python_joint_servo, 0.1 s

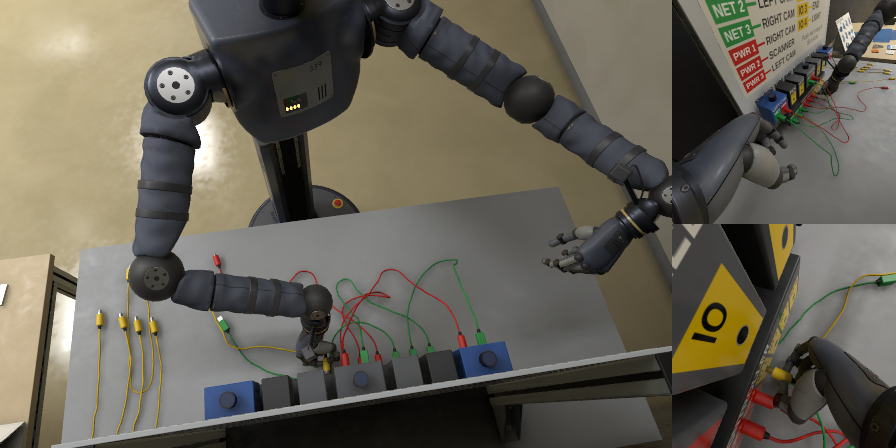R joints 63 36 -99 91 42 -70 -164, 567 -185 37, 60 34 -72, -25 -78 -58, 3, tips 17 34 106, 19 59 107, 7 45 63, -10 43 56, -22 42 51. L joints 72 33 -39 38 94 -102 -46, 614 303 296, -39 -25 -88, -53 85 0, 16, tips 15 -25 125, 15 -69 125, 6 -43 74, -10 -40 66, -21 -39 60. Torso joints 853. Base. Camera 671 -230 1108, -36 20 -91, 47 88 1
right.servo_j([1.095, 0.624, -1.726, 1.586, 0.726, -1.216, -2.867])
right.gripper.move(0.003)
right.move_thumb(0.017, 0.034, 0.106)
right.move_index(0.019, 0.059, 0.107)
right.move_middle(0.007, 0.045, 0.063)
right.move_ring(-0.010, 0.043, 0.056)
right.move_little(-0.022, 0.042, 0.051)
left.servo_j([1.253, 0.582, -0.683, 0.655, 1.640, -1.773, -0.801])
left.gripper.move(0.016)
left.move_thumb(0.015, -0.025, 0.125)
left.move_index(0.015, -0.069, 0.125)
left.move_middle(0.006, -0.043, 0.074)
left.move_ring(-0.010, -0.040, 0.066)
left.move_little(-0.021, -0.039, 0.060)
torso.move(0.853)
base.move(0.000, 0.000, 0.000)

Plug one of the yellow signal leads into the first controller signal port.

right.servo_j([1.097, 0.621, -1.723, 1.573, 0.729, -1.211, -2.875])
right.gripper.move(0.000)
right.move_thumb(0.020, 0.046, 0.101)
right.move_index(0.021, 0.047, 0.101)
right.move_ring(-0.010, 0.044, 0.055)
left.servo_j([1.259, 0.577, -0.685, 0.641, 1.637, -1.773, -0.809])
left.move_middle(0.006, -0.044, 0.073)
left.move_ring(-0.010, -0.040, 0.065)
